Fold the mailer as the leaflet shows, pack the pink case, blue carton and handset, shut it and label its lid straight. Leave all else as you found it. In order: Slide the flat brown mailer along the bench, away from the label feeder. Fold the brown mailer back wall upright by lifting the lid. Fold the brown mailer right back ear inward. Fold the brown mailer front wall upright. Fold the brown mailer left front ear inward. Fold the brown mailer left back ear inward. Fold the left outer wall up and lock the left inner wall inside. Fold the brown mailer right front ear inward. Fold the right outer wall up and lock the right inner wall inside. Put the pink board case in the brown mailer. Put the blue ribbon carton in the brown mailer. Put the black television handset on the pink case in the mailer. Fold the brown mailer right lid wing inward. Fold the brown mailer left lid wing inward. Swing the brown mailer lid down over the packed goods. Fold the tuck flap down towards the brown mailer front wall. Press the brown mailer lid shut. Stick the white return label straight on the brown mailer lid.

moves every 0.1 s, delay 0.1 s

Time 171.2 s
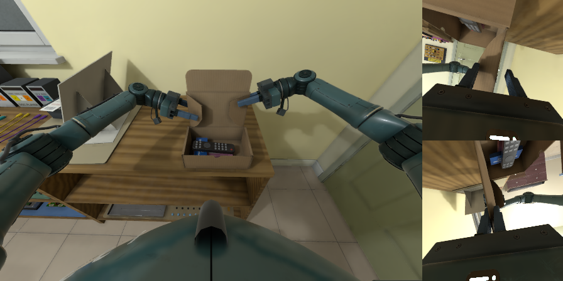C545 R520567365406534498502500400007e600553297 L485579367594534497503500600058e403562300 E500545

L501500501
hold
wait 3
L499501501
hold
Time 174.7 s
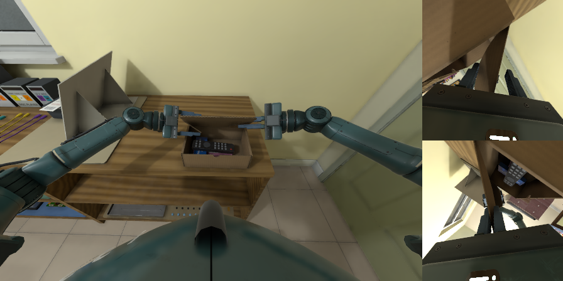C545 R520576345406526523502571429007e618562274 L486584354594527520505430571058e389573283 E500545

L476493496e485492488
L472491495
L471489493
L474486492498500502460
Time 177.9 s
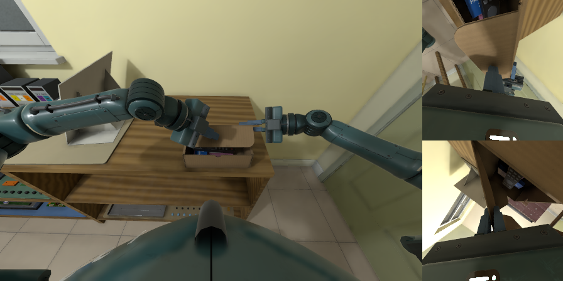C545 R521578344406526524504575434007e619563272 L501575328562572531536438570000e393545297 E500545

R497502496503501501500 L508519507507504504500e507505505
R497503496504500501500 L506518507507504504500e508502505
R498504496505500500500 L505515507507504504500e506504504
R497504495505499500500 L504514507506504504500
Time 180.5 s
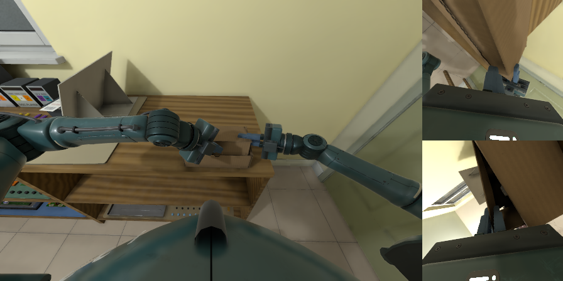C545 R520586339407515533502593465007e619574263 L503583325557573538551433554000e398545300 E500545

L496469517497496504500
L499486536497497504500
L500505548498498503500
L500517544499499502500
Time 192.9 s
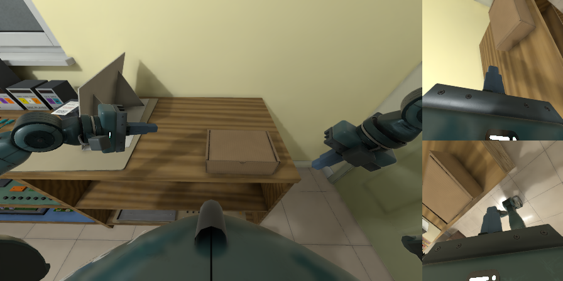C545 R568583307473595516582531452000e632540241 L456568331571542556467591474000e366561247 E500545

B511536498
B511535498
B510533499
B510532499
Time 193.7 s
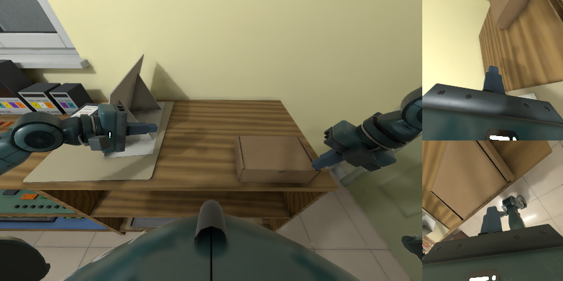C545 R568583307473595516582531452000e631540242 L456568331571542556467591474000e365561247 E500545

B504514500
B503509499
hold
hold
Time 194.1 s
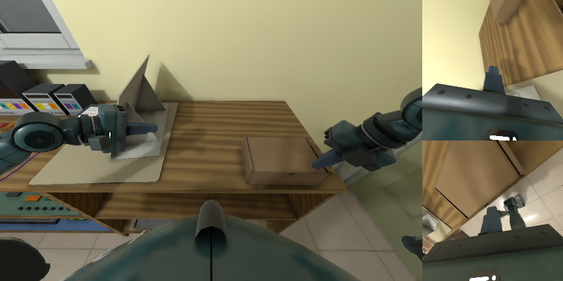C545 R569583307473595516582531452000e632540241 L456568331571542556467591474000e367561247 E500545

hold
hold
hold
L492500497500498500531
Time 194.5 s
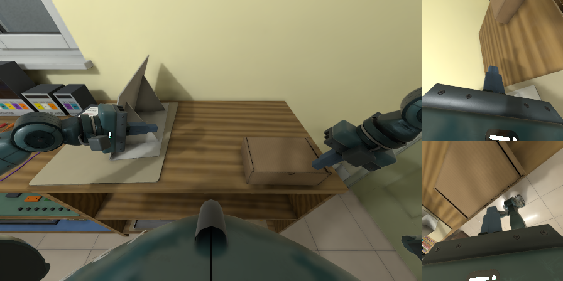C545 R568583307473595516582531452000e632540241 L456568331571542556467591474000e366561247 E500545

L484501494500497500500
L485500491500498500500e489443480
L487500491500498500500e494421484
L483500492500496500500
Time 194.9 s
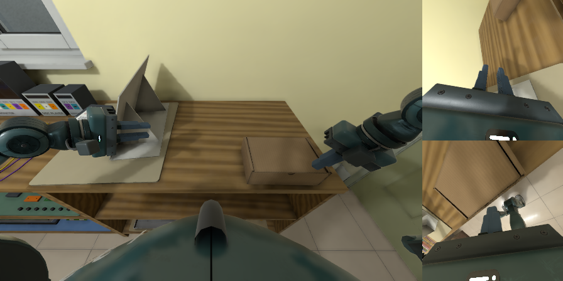C545 R569582307473595516582531452000e632540242 L451568328569542558468591472026e363547241 E500545

L475500492500494500500
L473501491500495500500
L475500490500495500500
L473501489500495500500
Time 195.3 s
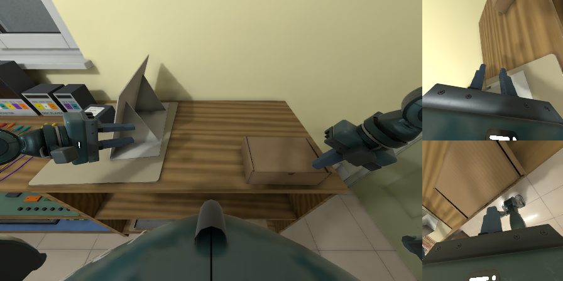C545 R568582307473595516582531452000e632540241 L439568323563542565470591470031e364524228 E500545

L466502488500493500500
L459503489500491500500
L454504495500490500500
L451505504500490500500e504515475
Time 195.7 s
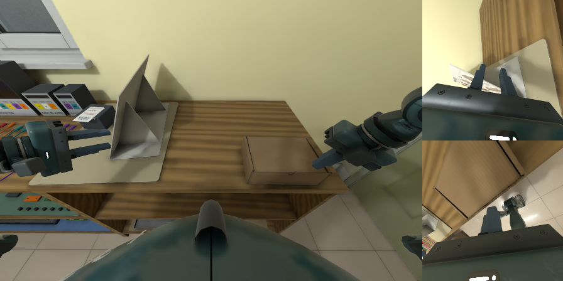C545 R568582307473595516582531452000e632540242 L424569319556542572474591467031e366525215 E500545

L450506514499490500500e500517491
L450507523499489501500e497512506
L452508531499489501500e494507517
L453507536500489500500e492506523
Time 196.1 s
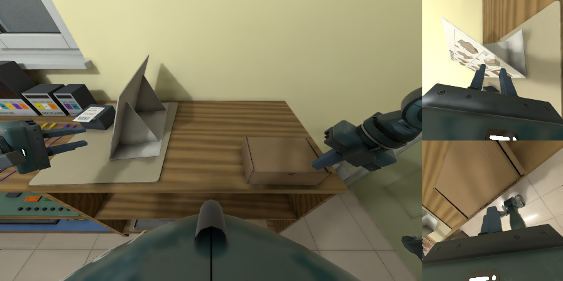C545 R568582307473595516582531452000e632540241 L402571327543542579480591463031e367531210 E500545

L453507537500488500500e493505528
L452507538500488500500e493507527
L453508538500489500500e494510530
L453507538501489501500e496508532
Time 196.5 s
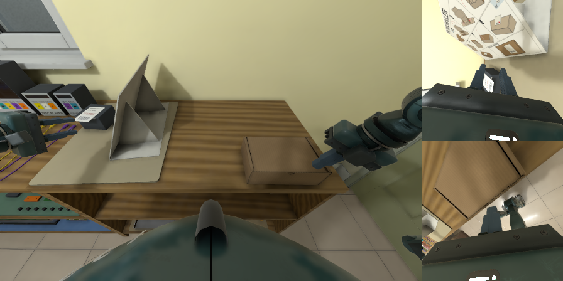C545 R568582307473595516582531452000e632540242 L381574343530542586487591460031e364535221 E500545

L453509538500488501500
L453508537500488500500
L459506532500490500500
L468505525500492500500
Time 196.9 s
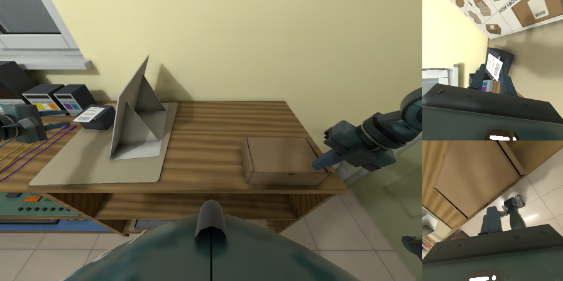C545 R568583307473595516582531452000e632540241 L360578359515542589494591458031e362539236 E500545

L481503515
L493501506500498501500
hold
hold
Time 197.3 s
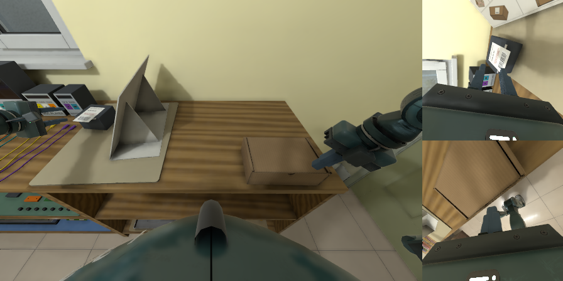C545 R568583307473595516582531452000e632540241 L353579365510543590495590458031e363542243 E500545

L499510500
L499520499
L499529499
L500532501
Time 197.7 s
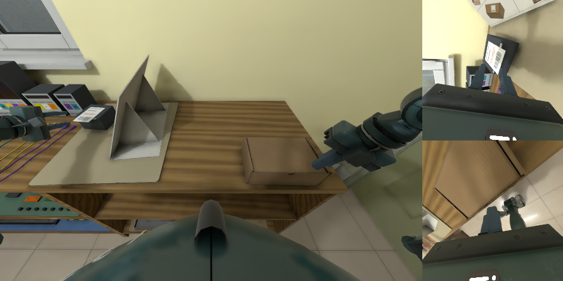C545 R568583307473595516582531452000e632540241 L353587364510543590495590458031e363544245 E500545

L501524507
L501513514
L502505519e505515516
L503501521
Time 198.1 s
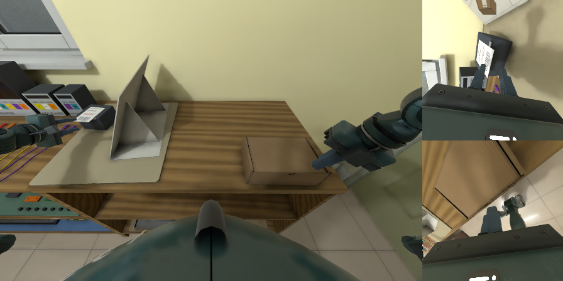C545 R568583307473595516582531452000e632540241 L353594369510543590495591458031e364547249 E500545

L502501518
L502499514501500500469
L501500507
hold
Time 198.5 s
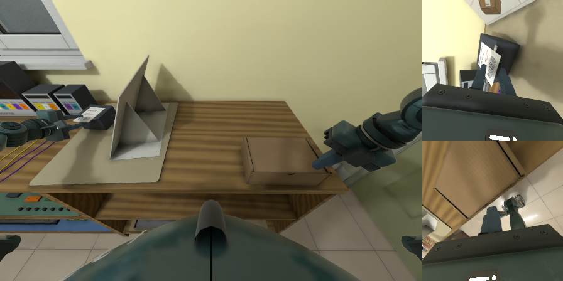C545 R568583307473595516582531452000e632540241 L354594376510542590495591458024e366552256 E500545

hold
hold
hold
hold
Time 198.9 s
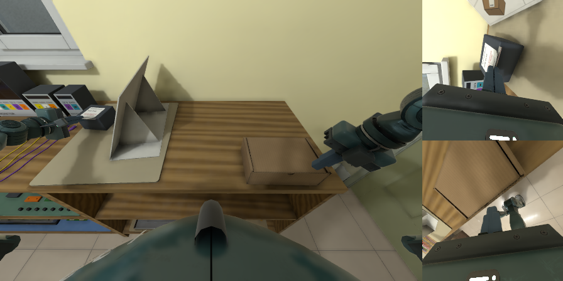C545 R568583307473595516582531452000e632540242 L354592377510541591495591460000e366552256 E500545

hold
L500507498497500500500
hold
hold
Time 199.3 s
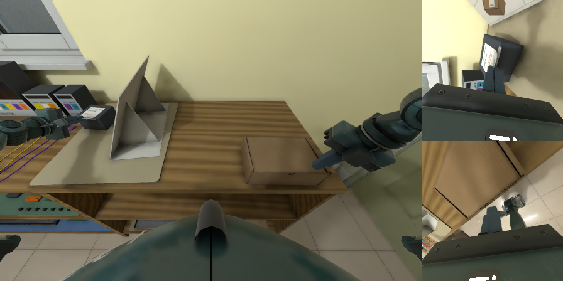C545 R568583307473595516582531452000e632540242 L354592377510541591496591460000e366552256 E500545

L500505500495501500500
L500501501492500501500
L500496503490500501500
L500491506488500501500
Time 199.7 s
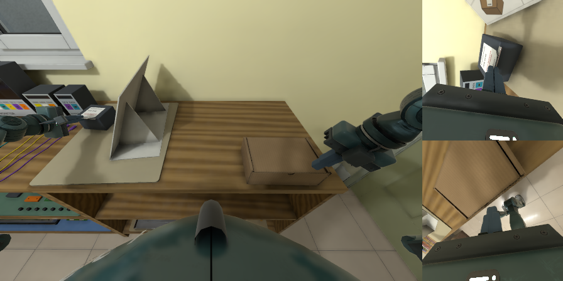C545 R568583307473595516582531452000e632540241 L354591377510549587495587452000e366549258 E500545

L501485509486500502500
L501483509484500502500
L500481509486500502500
L500479510489500502500
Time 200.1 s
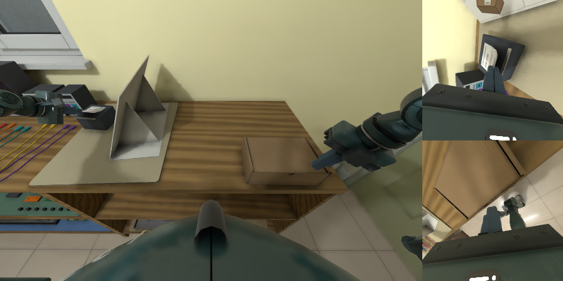C545 R568583307473595516582531452000e632540241 L355585380509565576493576436000e369546265 E500545

L501477511493500501500
L502477512
L502476513503499500500
L502474514507499499500
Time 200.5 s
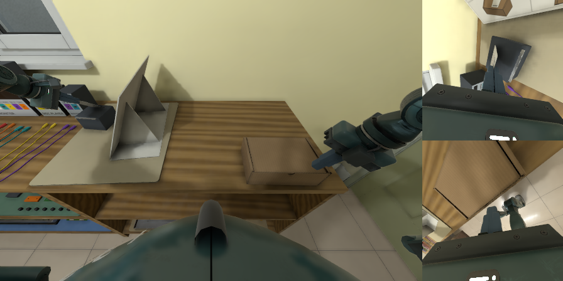C545 R568583307473595516582531452000e632540241 L355575385508571570492571430000e373541275 E500545

L501475513511500499500
L501478512513501499500
L500488507509500499500
hold
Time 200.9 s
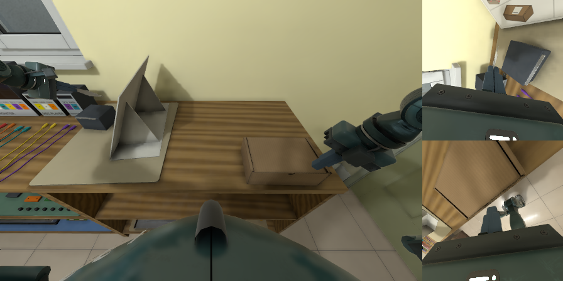C545 R568583307473595516582531452000e632540241 L356565391509559581493581442000e374541276 E500545

hold
L500500500
L501500497
L503500484500502500500
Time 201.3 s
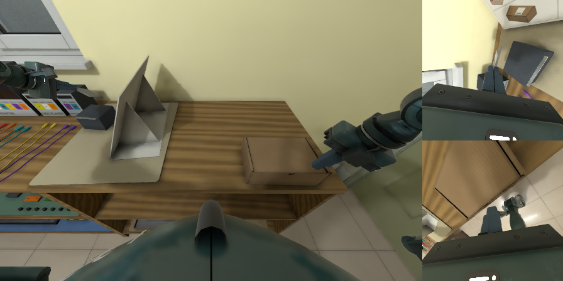C545 R568583307473595516582531452000e632540241 L356565391509557581494582443000e373541275 E500545

L505500468501505499500
L507499453501507499500
L510499443501508500500
L511498438501509500500
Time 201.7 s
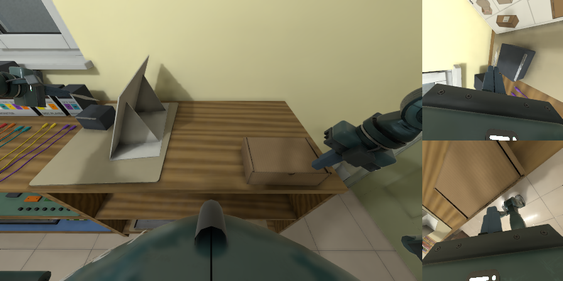C545 R568583307473595516582531452000e632540241 L359565372516556581489583445000e365542254 E500545

L511498437501509499500
L512499438500509499500e496492441
L512499438500509499500e501495442
L511499438501509499500e506496443
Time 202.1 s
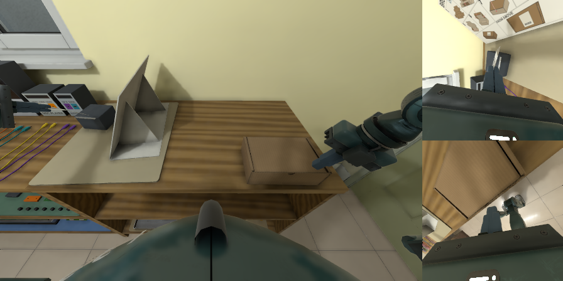C545 R568582307473595516582531452000e632540242 L364563344526555579483583447000e363537227 E500545

L511498438501510499500e510499446
L512499438500510499500
L513499439500509499500
L515499445501509499500
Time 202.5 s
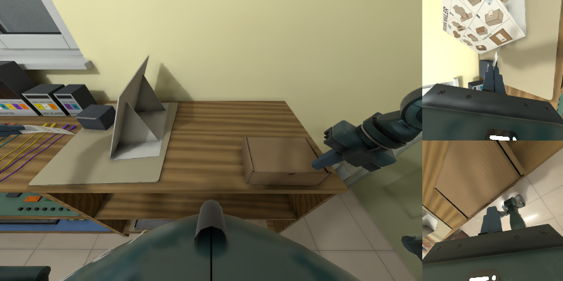C545 R568583307473595516582531452000e632540241 L369563317536554576477584451000e369538203 E500545

L519499453501509499500
L526499464501509500500
L533499474500509500500
L540500486500509499500
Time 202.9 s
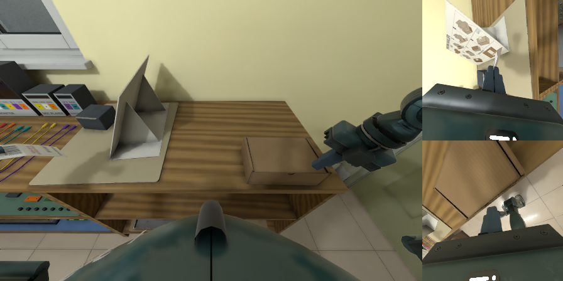C545 R568583307473595516582531452000e632540242 L381563301546553571471585455000e377541190 E500545

L545500498501509499500
L550500509501508499500
L555500517500508499500
L558500521500508500500
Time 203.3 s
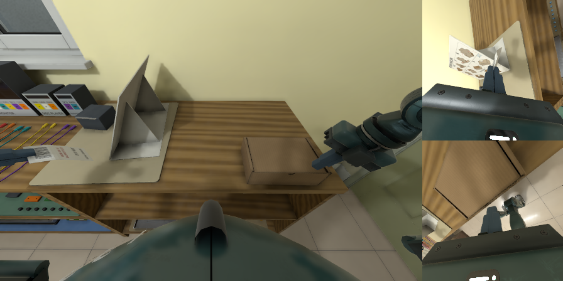C545 R568583307473595516582531452000e632540242 L403563304555552565467585460000e375541193 E500545

L558500521501508500500
L558499521501507499500
L558499522501507499500
L559500522501507499500
